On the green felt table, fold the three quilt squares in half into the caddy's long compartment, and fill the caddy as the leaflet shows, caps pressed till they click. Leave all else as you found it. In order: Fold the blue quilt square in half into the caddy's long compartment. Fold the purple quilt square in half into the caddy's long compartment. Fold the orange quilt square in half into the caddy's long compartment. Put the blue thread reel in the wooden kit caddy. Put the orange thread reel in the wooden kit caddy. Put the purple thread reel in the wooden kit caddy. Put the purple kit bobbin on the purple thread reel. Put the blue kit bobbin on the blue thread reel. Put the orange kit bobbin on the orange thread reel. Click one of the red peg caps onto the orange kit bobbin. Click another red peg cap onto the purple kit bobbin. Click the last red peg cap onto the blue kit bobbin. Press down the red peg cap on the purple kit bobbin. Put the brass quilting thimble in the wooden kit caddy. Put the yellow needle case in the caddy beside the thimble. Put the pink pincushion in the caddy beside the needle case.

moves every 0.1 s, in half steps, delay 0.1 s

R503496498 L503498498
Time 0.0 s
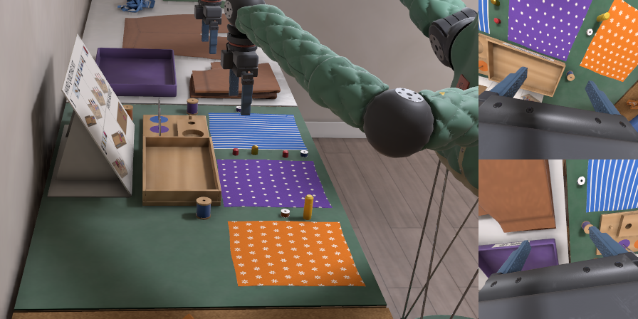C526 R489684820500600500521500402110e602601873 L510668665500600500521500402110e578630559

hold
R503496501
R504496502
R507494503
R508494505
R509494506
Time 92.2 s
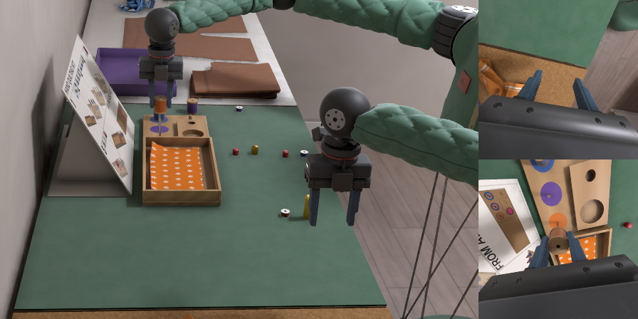C526 R461700735500600500600500510033e544639831 L552684564500600500599500510059e665639507

R501506502e492504486
Re492500486
hold
hold
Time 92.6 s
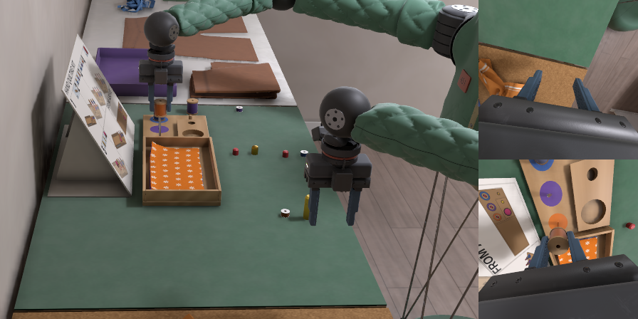C526 R461702735500600500600500510033e544639831 L552684564500600500599500510059e665638507

hold
hold
R502498503
R503498505
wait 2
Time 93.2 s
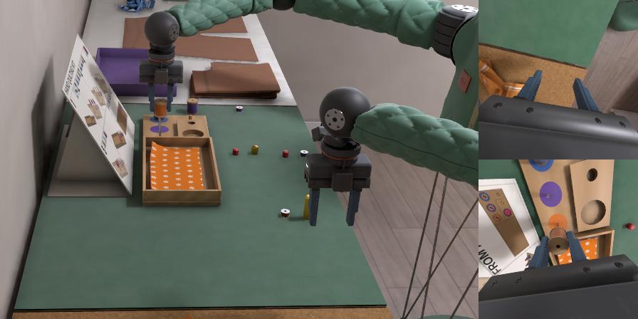C526 R461702735500600500600500510033e544639832 L552684564500600500599500510059e665638507

hold
R501498502501498502500
R500500500
R500504500
R501508502
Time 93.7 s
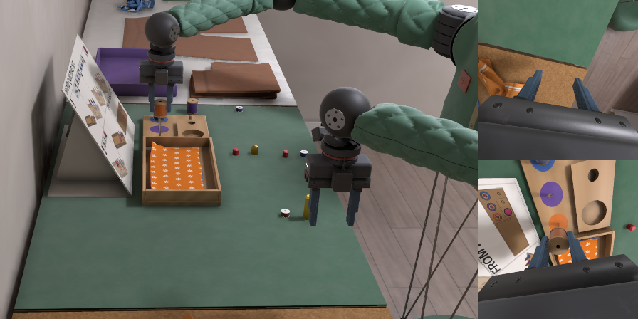C526 R461702735500600500599500510033e544639831 L552684564500600500599500510059e665638507

R501508502
R501508502498500501500
R501508502
R502508503
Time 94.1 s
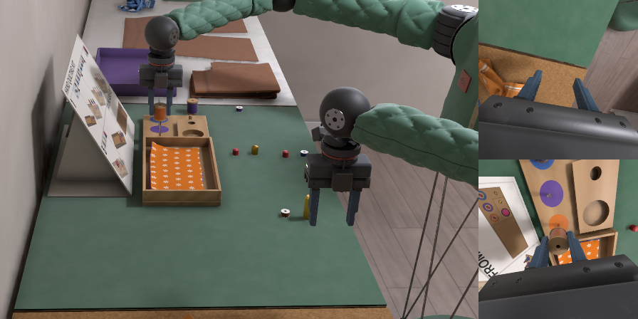C526 R461705735499600500599501510033e544641831 L552684564500600500599500510059e665638507

R504506502
R504508502
R501508502
R501508502
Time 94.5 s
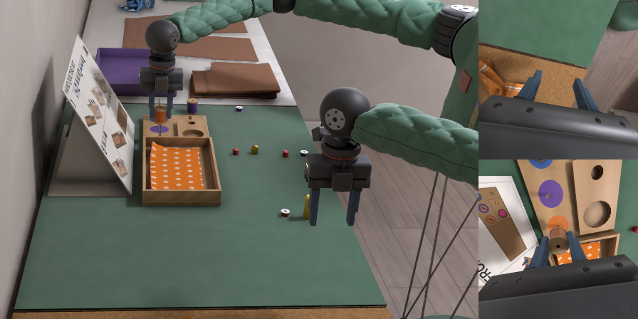C526 R461707735499600500599501510033e544642832 L552684564500600500599500510059e665638507

R501508502
R501510502
R501508502
R502508503
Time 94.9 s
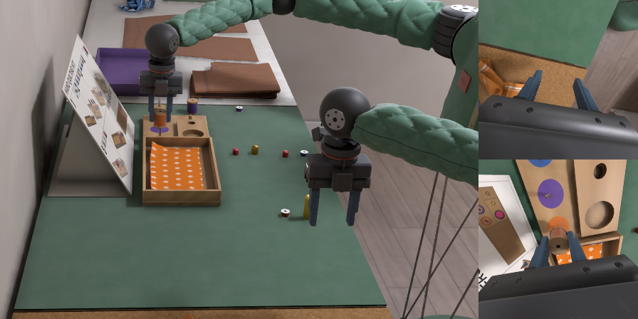C526 R461710735499600500599501510033e544643831 L552684564500600500599500510059e665638507

R502508503
R501508502
R501508502
R501508502
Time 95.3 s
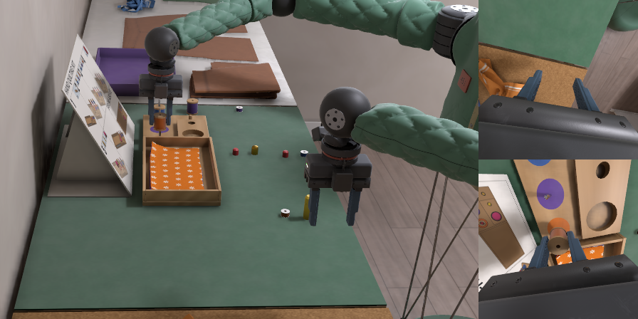C526 R461712735499600500599501510033e544644831 L552684564500600500599500510059e665638507

R501508502
R504508502e492502486 Le485504502
R502508503
R501506502
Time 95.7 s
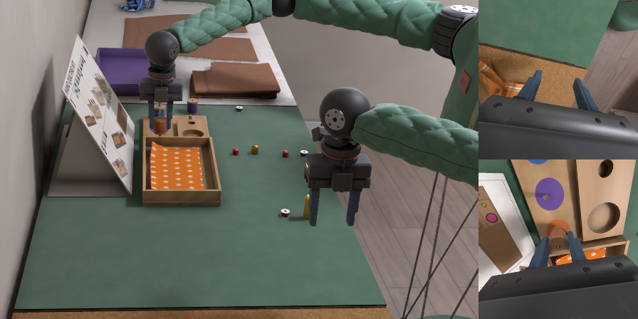C526 R461715735499600500599501510033e543644831 L552684564500600500599500510059e665639507

R501508502
R501508502
R501508502
R501508502
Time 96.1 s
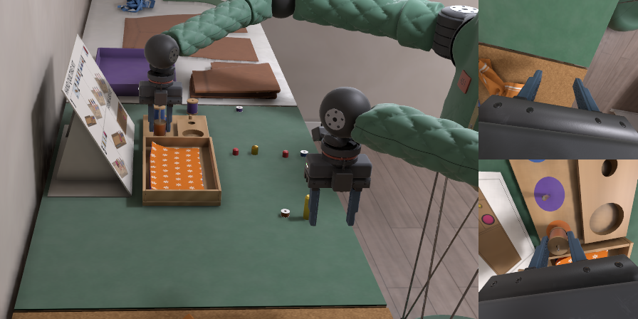C526 R460717735499600500599501510033e543645831 L552684564500600500599500510059e665639507

R502508503
R502508503
R502510503
R501510502
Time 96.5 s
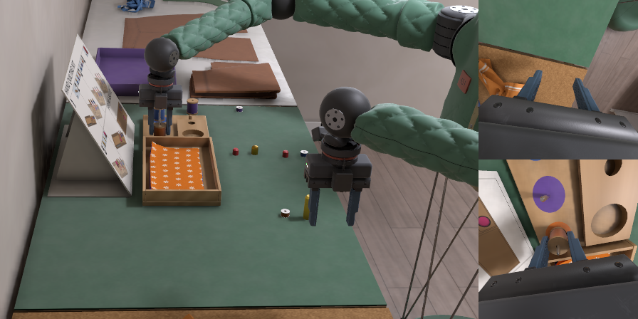C526 R461719735499600500599501510033e543646831 L552684564500600500599500510059e665639507

R501506502
R501498502
hold
hold
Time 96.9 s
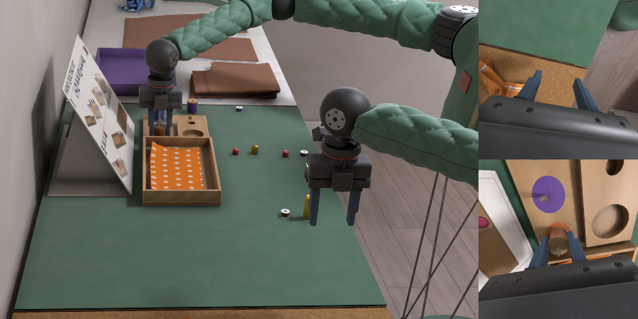C526 R461720735499600500599501511033e543647831 L553684564500600500599500510059e665639507

hold
hold
hold
R501498502500500500515
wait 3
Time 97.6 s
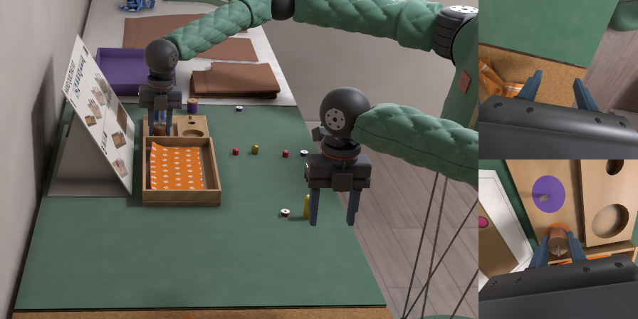C526 R461720735500600500599500511036e543647831 L552684564500600500599500510059e665639507

hold
hold
R502484503
R502472503
R503458501
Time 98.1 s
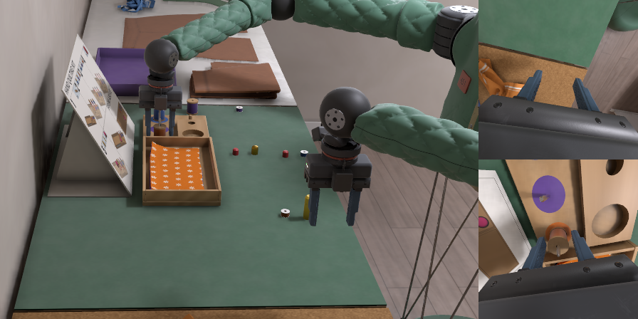C526 R461719735500600500599500510048e543646831 L552684564500600500599500510059e665639507

R503448501500502500500
R503436505
R506432513e498478497
R514450534e508482514
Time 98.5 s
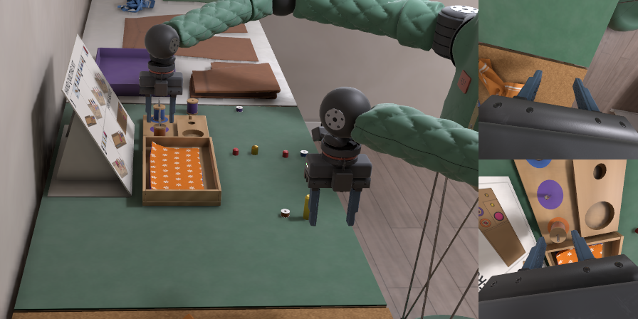C526 R461708735500600500600500509048e544643832 L552684564500600500599500510059e665639507

R520470556e522490531 Le487500501
R523486571e527502540
R524494572e531506542 Le485508502
R524496572e532502541
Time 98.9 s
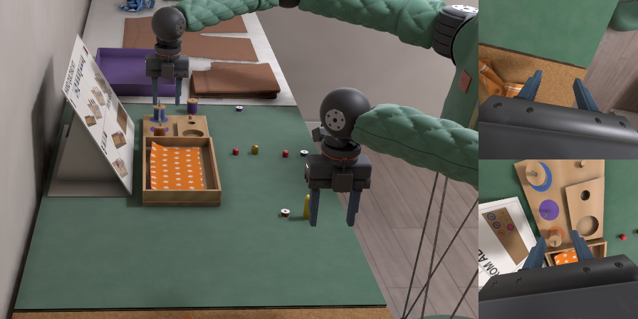C526 R464701746499600500600501510048e550640840 L553684565500600500599500510059e665638507

R524500570
R523494571
R525496574
R525498574
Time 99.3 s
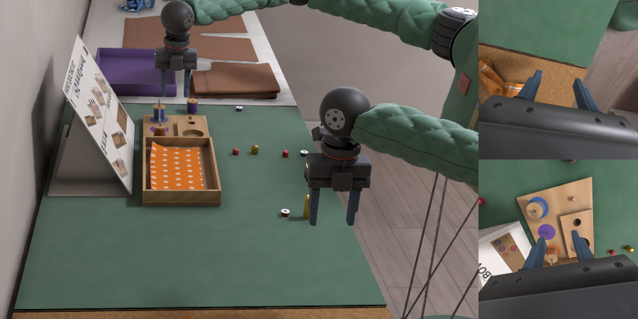C526 R469700761499600500600501510048e559640851 L552684564500600500599500510059e665640507

R524498570e532504532
R525498571e534502533
R525496571e537502533
R524498570e539504532
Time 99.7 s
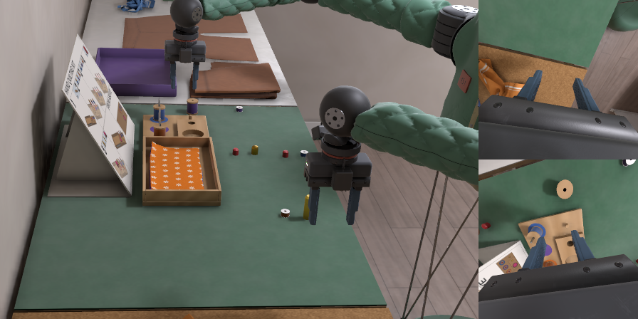C526 R475700777500600500600500510048e570641862 L552684565500600500599500510059e665638507

R522498566
R519514557
R514528541
R508538521
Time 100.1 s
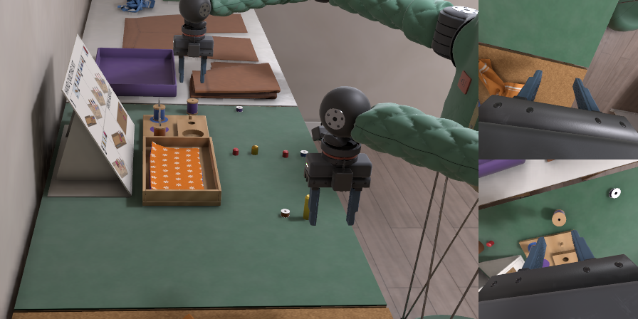C526 R479703792500600500600500510048e581643870 L553684565500600500599500510059e665639507

R504536507
R503530501
R502520499
R502508499
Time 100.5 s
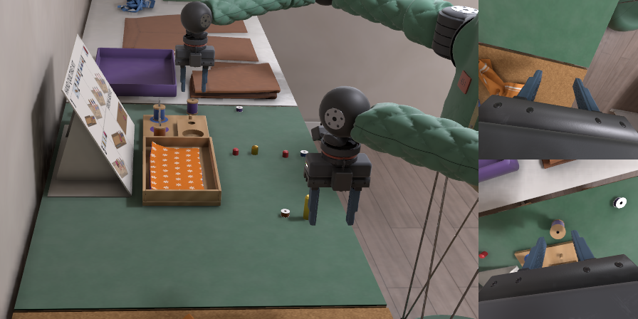C526 R480710794500600500600500510048e581644871 L552684565500600500599500510059e665639507

hold
hold
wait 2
R502496496
hold
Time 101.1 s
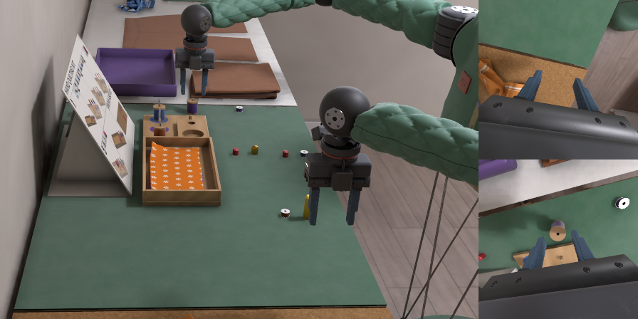C526 R480711794500600500600500510048e581645870 L552684565500600500599500510059e665639507

hold
hold
R502500499
R500504500
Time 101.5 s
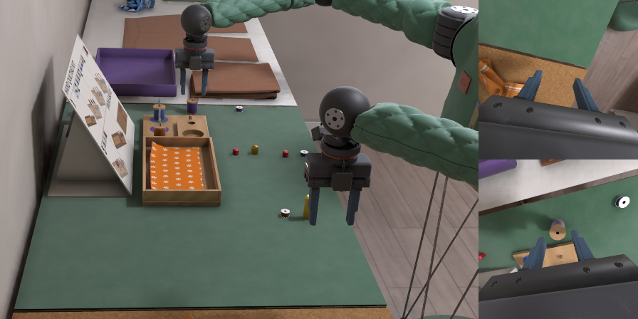C526 R480711793500600500600500510048e581645870 L552684565500600500599500510059e665639507

R500506500
R501508502
R503508501
R503508501
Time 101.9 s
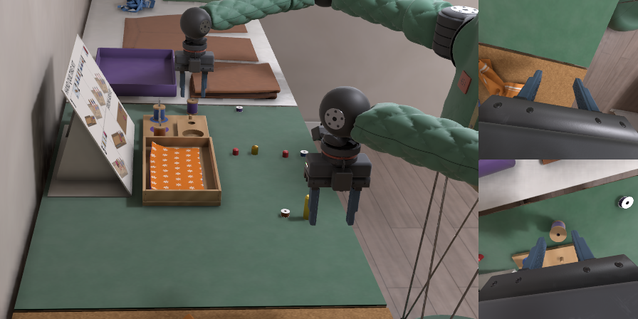C526 R480714793500600500600500510048e580645870 L552684565500600500599500510059e665639507

R502508499
R502508499
R502506499
R501508502e488500491
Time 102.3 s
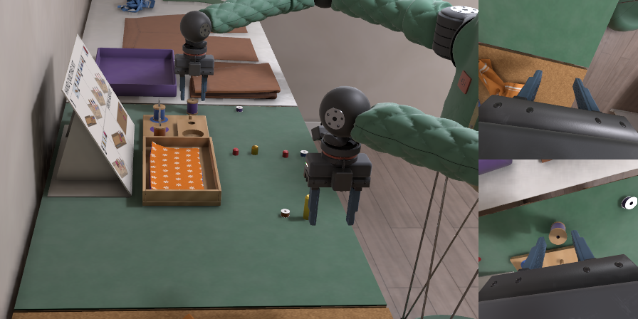C526 R480716793500600500600500510048e580646870 L552684565500600500599500510059e665639507

R503508501e488498491
R502508499
R502508499
R503508501
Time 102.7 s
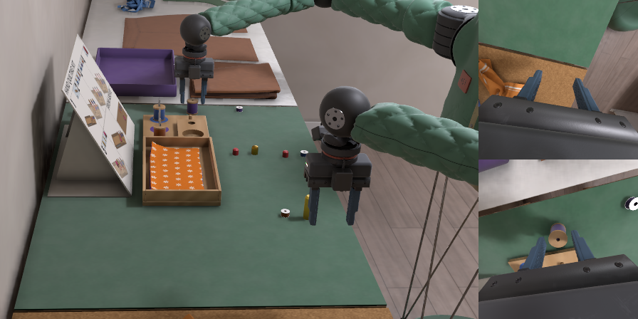C526 R480719793500600500600500510048e580646870 L552684565500600500599500510059e665639507

R503508501
R503508501
R502508499
R502508499
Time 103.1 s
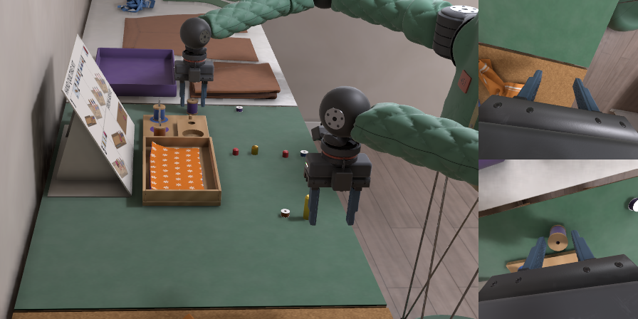C526 R480721793500600500600500510048e580646870 L552684565500600500599500510059e665639507

R500508500
R501508502
hold
R502498499
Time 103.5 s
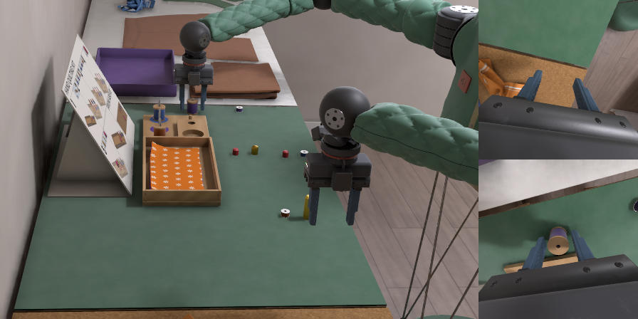C526 R480723794500600500600500510048e580647870 L552684565500600500599500510059e665639507

R502496499
hold
R503496501500500500460
R503498501500500500460
R502498499500500500460
R502496499500500500461
